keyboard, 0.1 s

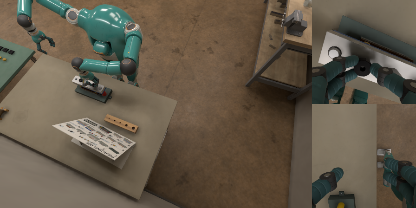R -825 915 861, 0 100 0, 37 0 93, 62, tips 0 -40 145, 12 39 147, -12 39 147. L -474 983 587, -2 100 0, -100 -1 4, 16, tips 0 17 144, 12 -16 146, -12 -16 146. Base. Camera 1983, -2 92 40, 100 2 0

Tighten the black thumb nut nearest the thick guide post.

L> w1 e13 x15
